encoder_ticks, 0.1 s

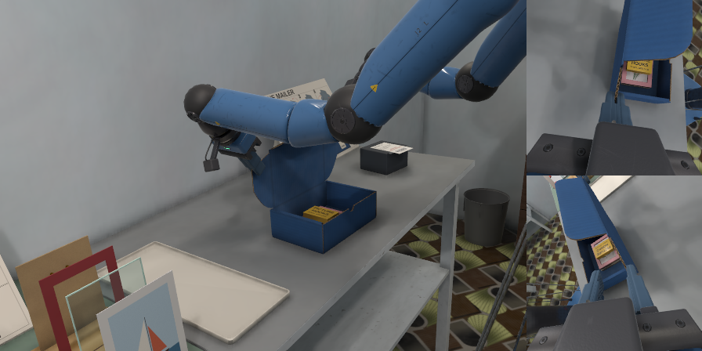R joints 16 29 74 53 -108 -67, 596 -191 232, 5 78 -63, 92 -28 -28, 36. L joints 7 36 62 38 -103 -93, 629 147 194, -4 -61 -79, -100 6 0, 2. Torso joints 792. Base. Camera -58 918 535, 62 -71 -33, -77 -63 -8
2234,2379,2889,2650,820,1291,36,2128,2455,2754,2483,880,987,2,792,0,0,2048

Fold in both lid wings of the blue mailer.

2199,2380,2955,2538,819,1184,36,2128,2455,2753,2483,882,986,0,792,0,0,2048
